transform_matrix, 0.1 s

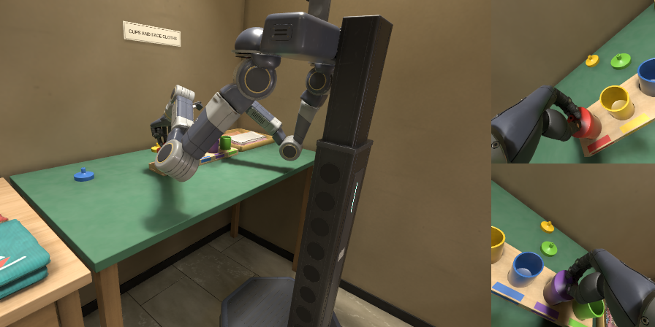R 525 -87 108, 14 2 -99, 99 0 14, 4, tips 15 38 124, 24 57 125, 6 57 124, -10 43 56, -22 42 51. L 521 181 108, 5 2 -100, -100 1 -5, 2, tips 16 -37 124, 23 -51 124, 6 -57 126, -10 -43 56, -22 -42 51. Base. Camera -380 798 417, 59 -74 -33, -77 -64 7
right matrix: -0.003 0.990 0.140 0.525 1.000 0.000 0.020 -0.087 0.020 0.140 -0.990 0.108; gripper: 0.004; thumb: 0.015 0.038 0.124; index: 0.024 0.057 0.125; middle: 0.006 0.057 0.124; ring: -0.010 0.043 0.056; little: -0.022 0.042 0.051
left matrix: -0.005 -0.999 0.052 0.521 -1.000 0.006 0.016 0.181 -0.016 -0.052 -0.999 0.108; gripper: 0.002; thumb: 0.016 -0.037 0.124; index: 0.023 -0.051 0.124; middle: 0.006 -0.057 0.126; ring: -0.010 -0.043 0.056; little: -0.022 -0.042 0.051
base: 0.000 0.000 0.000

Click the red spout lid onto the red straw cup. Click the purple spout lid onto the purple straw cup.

right matrix: -0.002 0.992 0.123 0.524 1.000 0.000 0.017 -0.087 0.016 0.123 -0.992 0.096; gripper: 0.000; thumb: 0.017 0.052 0.119; index: 0.022 0.047 0.122; middle: 0.006 0.050 0.121; ring: -0.010 0.043 0.055; little: -0.021 0.041 0.052
left matrix: -0.003 -0.999 0.037 0.522 -1.000 0.004 0.015 0.181 -0.015 -0.037 -0.999 0.097; gripper: 0.000; thumb: 0.017 -0.053 0.119; index: 0.022 -0.046 0.123; middle: 0.005 -0.046 0.121; ring: -0.010 -0.043 0.055
